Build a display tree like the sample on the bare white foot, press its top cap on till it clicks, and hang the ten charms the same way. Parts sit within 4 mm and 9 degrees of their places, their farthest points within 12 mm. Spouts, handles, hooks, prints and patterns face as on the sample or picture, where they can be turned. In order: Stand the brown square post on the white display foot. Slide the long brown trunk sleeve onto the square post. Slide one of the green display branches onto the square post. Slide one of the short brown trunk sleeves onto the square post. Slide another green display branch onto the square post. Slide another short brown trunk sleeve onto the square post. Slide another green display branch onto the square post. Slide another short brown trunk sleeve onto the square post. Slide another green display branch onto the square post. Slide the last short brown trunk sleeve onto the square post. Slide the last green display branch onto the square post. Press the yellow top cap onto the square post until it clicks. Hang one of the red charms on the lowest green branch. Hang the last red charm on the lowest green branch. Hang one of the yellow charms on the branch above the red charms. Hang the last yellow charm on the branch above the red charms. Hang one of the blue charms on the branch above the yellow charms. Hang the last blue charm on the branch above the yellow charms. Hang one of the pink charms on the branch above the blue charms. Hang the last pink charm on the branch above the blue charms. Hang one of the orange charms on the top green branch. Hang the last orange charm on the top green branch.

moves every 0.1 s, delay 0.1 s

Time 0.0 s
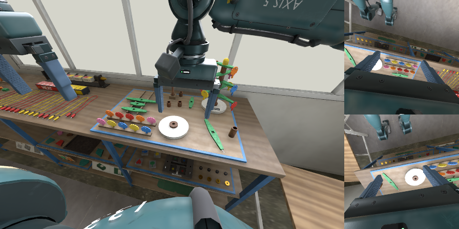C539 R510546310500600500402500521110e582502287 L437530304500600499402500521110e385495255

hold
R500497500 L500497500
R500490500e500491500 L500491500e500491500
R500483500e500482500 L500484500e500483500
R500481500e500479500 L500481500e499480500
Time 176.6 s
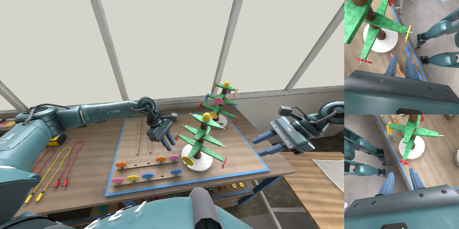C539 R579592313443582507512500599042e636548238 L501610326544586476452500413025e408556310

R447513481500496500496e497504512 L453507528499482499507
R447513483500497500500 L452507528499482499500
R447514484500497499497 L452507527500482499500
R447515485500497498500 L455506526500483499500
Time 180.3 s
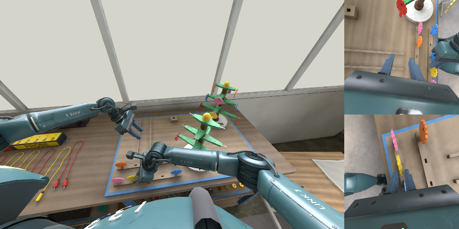C539 R463640307450587494488500599018e561580288 L463615348553585499499500400040e387553292

hold
hold
hold
hold
R500492500
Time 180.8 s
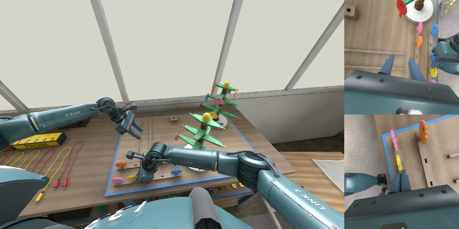C539 R463640307450587494488500599003e561580288 L463615348553585499499500400040e387553292

R501483500
R504473500501501500500
R510466500
R522464499500502499500
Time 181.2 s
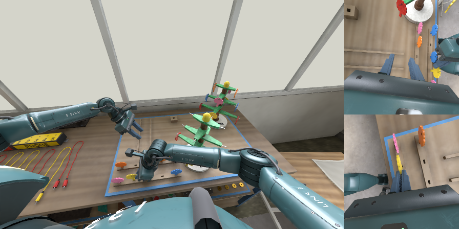C539 R463634307450587495488499599003e563578289 L463615348553585499499500400040e387553292

R534466497499504498500
R542468496499505498500
R545469496500505498500
R547469497500505498500
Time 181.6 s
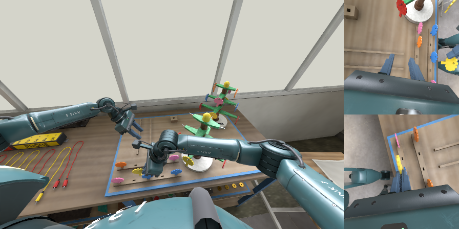C539 R476620306452587497493499600003e576571291 L463615348553585499499500400040e387553292

R548470498499505498500
R548470499499505498500
R549471499499505498500
R549472499499506498500
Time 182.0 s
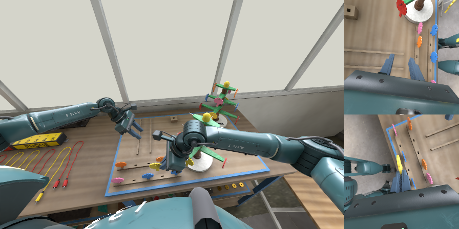C539 R495607305454589501501500600003e594563288 L463615348553585499499500400040e387553292

R550473500499506499500
R551475502500506499500
R551477503500505499500e538481470
R552479505499506499500e536482467
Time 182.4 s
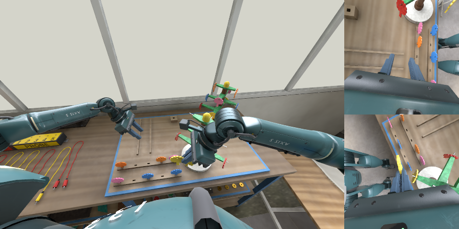C539 R516596305455589504509500600003e612556278 L463615348553585499499500400040e387553292

R552481507499506500500e533485464
R553484510500506500500
R553486512500507500500
R553490516500508500500
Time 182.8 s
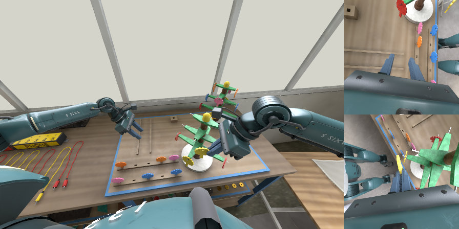C539 R538587308456589508518500598003e625550263 L463615348553585499499500400040e387553292

R552493520500508500500
R549499526499509499500
R545505531499510499500
R536513539500511499500
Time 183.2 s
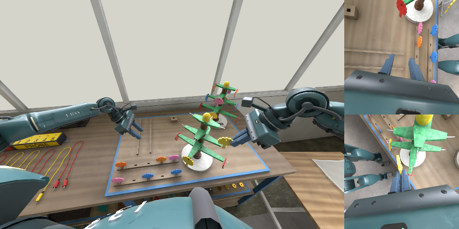C539 R559584316457589513529501596003e631547252 L463615348553585499499500400040e387553292

R526520544501511499500
R513526548501510500500
R504529549501510501500e484510528
R496531549501509502500
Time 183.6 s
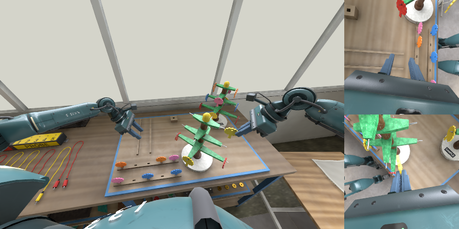C539 R571592333459589519543501590003e629550257 L463615348553585499499500400040e387553292

R493531549502509502500
R489532547502508502500
R488531543502507502500
R487526535502506502500
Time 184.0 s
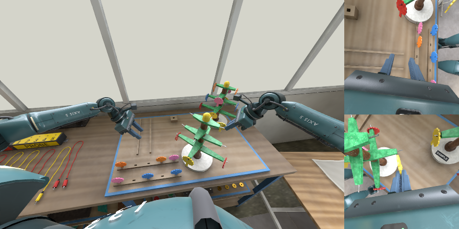C539 R569604353460588525554501584003e620555269 L463615348553585499499500400040e387553292

R488521525502505501500
R488514511502503500500
R489508500
R493503497
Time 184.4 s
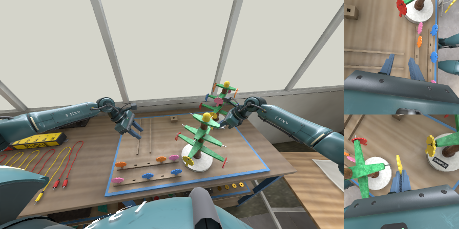C539 R565613363460587529560501580003e612560276 L463615348553585499499500400040e387553292

R497501498500500501500
hold
hold
hold
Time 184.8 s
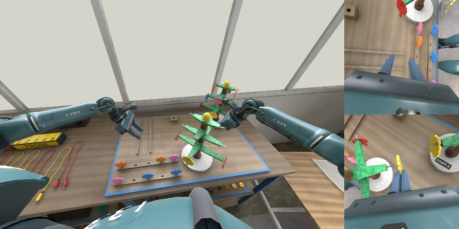C539 R563614363459586530560501580003e612561276 L463615348553585499499500400040e387553292

R497500497500500499500
R494501493499500499500
R492501491
R493502491
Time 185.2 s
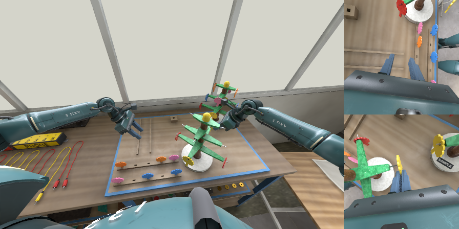C539 R561614361460587529560501580003e613561275 L463615348553585499499500400040e387553292

R494503491
R494503492
R496501495
hold
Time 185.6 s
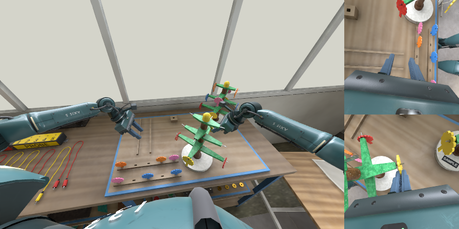C539 R559615357460587529560501580003e614561274 L463615348553585499499500400040e387553292

R500500500
hold
R500500500500500500513 L500500499
L501502493500499501500
R500499499 L502505485500498503497
R503493497 L504510474500497506500
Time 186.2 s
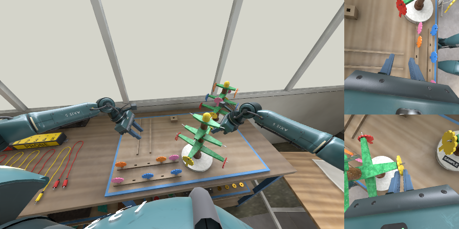C539 R559615357460587529560501580015e614561274 L464615347552585500499500400040e387553291

R508486495 L505513464500496508490e493494491
R516481491502501502500 L506516455500496510500
R523480487503501504500 L506516452500495510488
R529487486504501506500 L506517451499495511500
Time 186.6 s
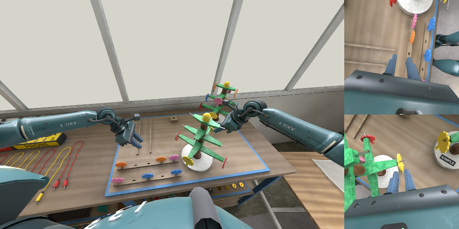C539 R562611355459586530560500580016e617559271 L465620333543590502504500400027e384551288

R531494487506501507509 L506516453499495510500
R537502484508501510500 L506515461499496509500
R544503481509501512515 L504515469499496507500
R549504480510501513500 L502514481499498504500
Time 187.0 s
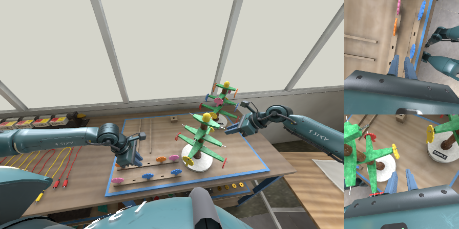C539 R575607349451579538561500579025e627560257 L468627314530595504511500401016e384553287

R549503480511501513506 L501513490499499502500
R549503479511502513500 L500509497
R549503478511502513500
R545503479510502513500
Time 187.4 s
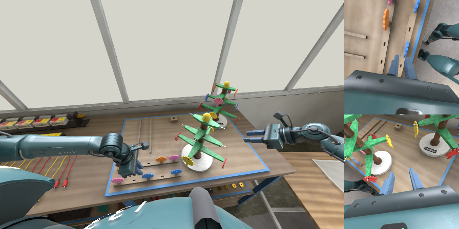C539 R595609340439562550563500577039e633562239 L468631308526597503513500401016e385556288

R539502482509501511500
R529501488507501508500
R519501492505500505500
R509501496502500503500 L500500500
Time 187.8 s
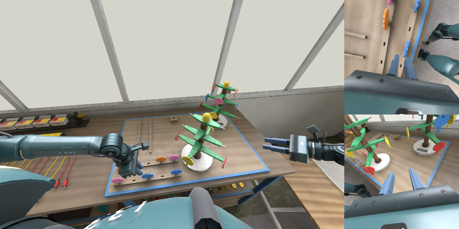C539 R612610333433545558565500576039e633564230 L468632308526597503513500401016e385556288

hold
R499500500500500500500
hold
L501501499
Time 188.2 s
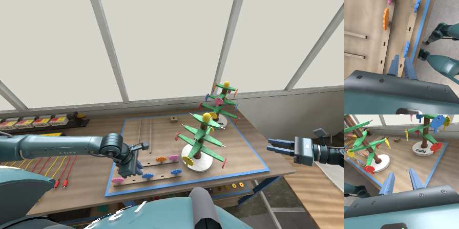C539 R615610332431542559565500576039e633565230 L468632308526597503513500401016e385556288

L502506496
L502512492499501500500
L502520493
L501524496
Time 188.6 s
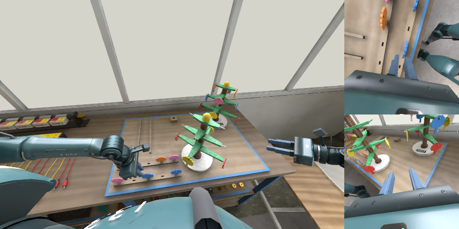C539 R614610332431542559565500576039e633565230 L469634307526597503512499401016e385558288

L500521498e504506503
L500514500
L500507500
L500503500
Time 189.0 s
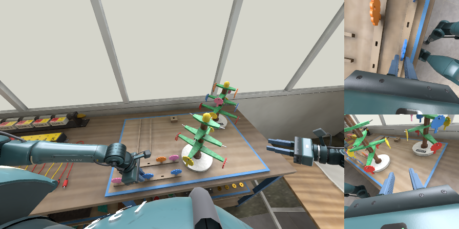C539 R614610332431543559565500576039e633565229 L469642305526597502512499401016e387561289

hold
L500500500500500500484
hold
hold
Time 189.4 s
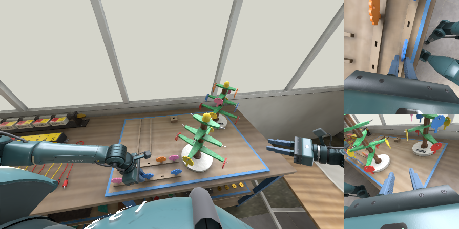C539 R614610332431543559565500576039e633565230 L469643305526597502512499401011e387561289

hold
hold
hold
L500491500
L501482501
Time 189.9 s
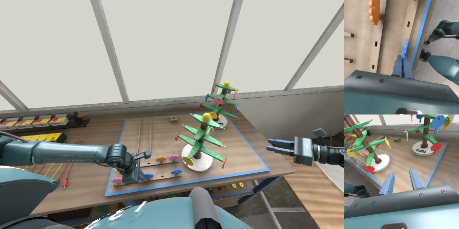C539 R614610332431542559565500576039e633565230 L469643305526597502512499401004e387561289

L503473504500498500500
L507469508500496500500
L512471515501493500500
L518477522501490500500
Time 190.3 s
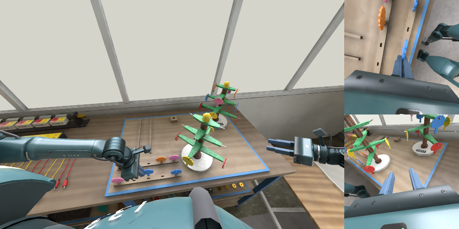C539 R614610332431542559565500576039e633565230 L470633307526597503515499401004e386558289

L524480531500485499500
L529479537500482499500
L532477540500481500500e531502532
L533476541500480500500e534499532
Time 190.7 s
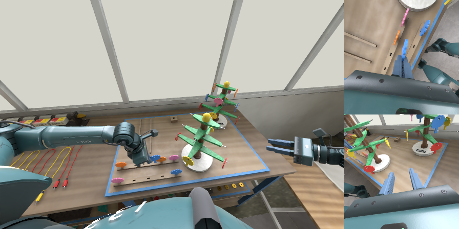C539 R614610332431543559565500576039e633565230 L480624319525596508534499406004e394559298

L533476542500480500500
L532476541500480500500
L532477540500480500500
L531477539501481499500
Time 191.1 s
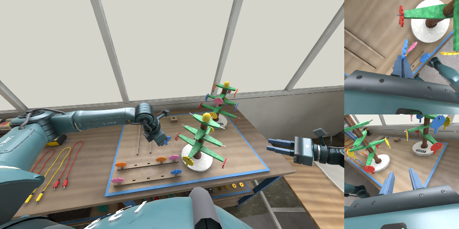C539 R614610332432543559565500576039e633565229 L493614336521597515559500419004e409559310

L528481533501483499500
L524485525500487500500
L520492512500492500500
L516497502501496500500
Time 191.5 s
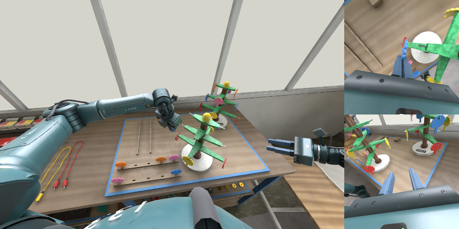C539 R614610332432543559565500576039e633565229 L505607350517597519577500436004e424557318

L509500498
L503500499
hold
hold
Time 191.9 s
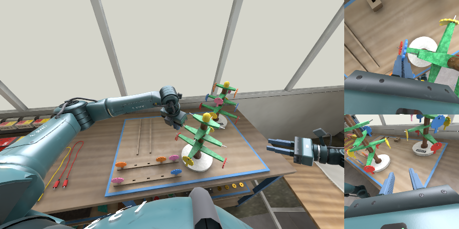C539 R614610332431543559565500576039e633565229 L509606351516596521579500438004e428557319

hold
L504502496499499500500
L509504493498499501500
L511504492
L510503493
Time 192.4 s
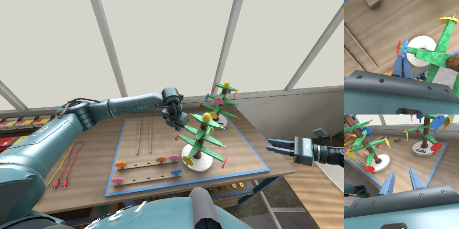C539 R614610332431543559565500576039e633565230 L512607349515597520579500439004e430557320

L509502493
L508503493
L506502496
hold
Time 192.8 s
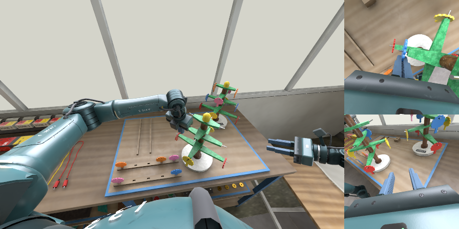C539 R614610332431542559565500576039e633565230 L515608346515597519579500439004e433558320

hold
hold
L499500500500500500513
hold
L500500500
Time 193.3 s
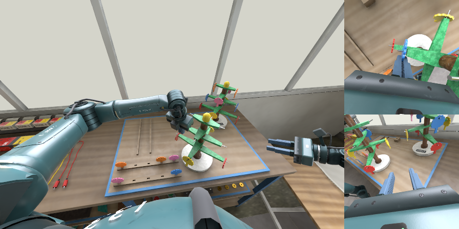C539 R614610332431542559565500576039e633565230 L515608346515597519579500439008e434558320

hold
L500496499
L498489498
L496482495
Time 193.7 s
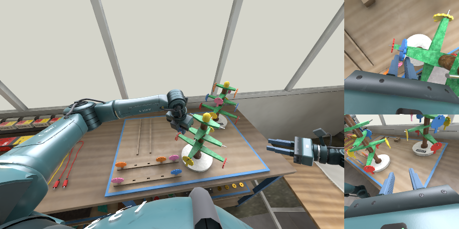C539 R614610332431542559565500576039e633565229 L515607346515597519579500439017e434558320

L495478492501501499500
L494481489501504499500
L493491487502507499500
L492504485502509498500
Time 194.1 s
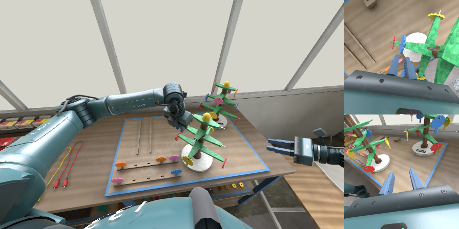C539 R614610332431542559565500576039e633565230 L513599342517597520577500436017e431555320

L492514484503511498500
L491520482503514497500
L491525479503516496500
L491527478504517495500
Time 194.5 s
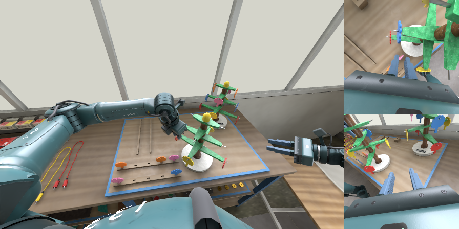C539 R614610332431542559565500576039e633565229 L509605335524595520565500424017e423557317

L492528476504518495500
L493528476503518495500e476509485
L493528475503517495500
L493528475503517495500
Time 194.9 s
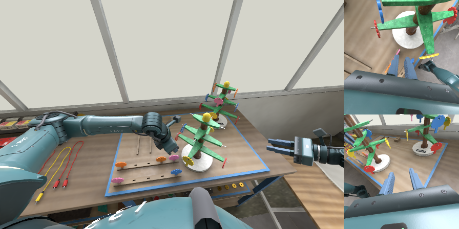C539 R614610332431542559565500576039e633565230 L506616325536592517543500410017e413563311

L494529474502517494500
L495528476501516494500
L496526478501514495500
L497523484501511497500
